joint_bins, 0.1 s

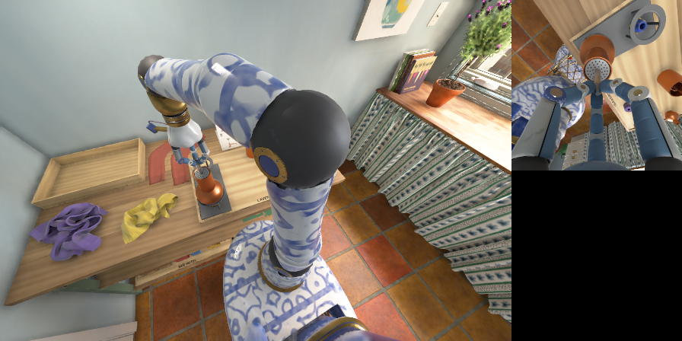R joints -39 3 -17 100 1 78 85, 407 144 304, -1 -1 -100, 44 -90 0, 7, tips 0 -11 146, 11 7 146, -9 5 147. Torso joints 477. Base. Camera 8 120 713, 55 -25 -80, -42 -91 0

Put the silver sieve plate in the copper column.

128 129 128 133 128 122 128 0 128 128 128 128 128 128 128 128 128 128 128 128 128
